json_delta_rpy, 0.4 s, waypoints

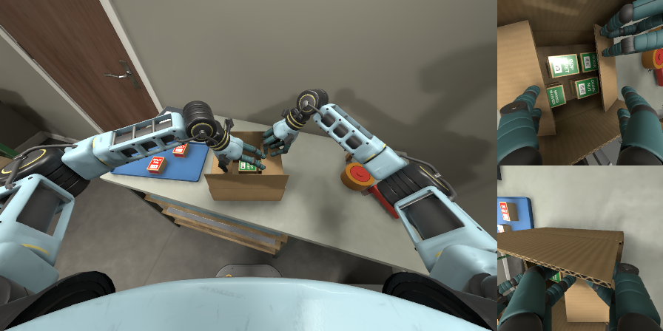R 533 -79 142, 0 45 -90, 0 -90 -45, 13, tips 19 -14 131, 19 15 131, -19 15 131, -19 -14 131. L 445 17 172, 14 -41 -90, -17 -91 38, 112, tips 19 66 131, 19 -65 131, -19 -68 130, -19 66 131. Base. Head 0 55. Camera 125 -1 617, 57 0 -82, 0 -100 0

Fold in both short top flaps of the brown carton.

{"right": {"position": {"x": -0.2, "y": 12.1, "z": -19.7}, "rotation": {"roll": -4.3, "pitch": 0.0, "yaw": 0.0}, "grip": 0.14, "thumb": {"thumb_x": -0.1, "thumb_y": -2.1, "thumb_z": -0.1}, "index": {"index_x": 0.0, "index_y": 0.4, "index_z": 0.1}, "middle": {"middle_x": 0.0, "middle_y": 0.3, "middle_z": 0.1}, "ring": {"ring_x": 0.0, "ring_y": -1.5, "ring_z": -0.3}}, "left": {"position": {"x": 0.0, "y": -11.6, "z": -42.4}, "rotation": {"roll": 9.3, "pitch": 0.0, "yaw": -0.1}, "index": {"index_x": 0.0, "index_y": -1.0, "index_z": 0.0}, "middle": {"middle_x": 0.0, "middle_y": 3.8, "middle_z": 1.8}, "ring": {"ring_x": 0.0, "ring_y": 0.1, "ring_z": -0.1}}, "base": {"forward": -0.2, "left": -0.4, "turn_left": 0.0}, "head": {"pan": -0.1, "tilt": -0.2}}
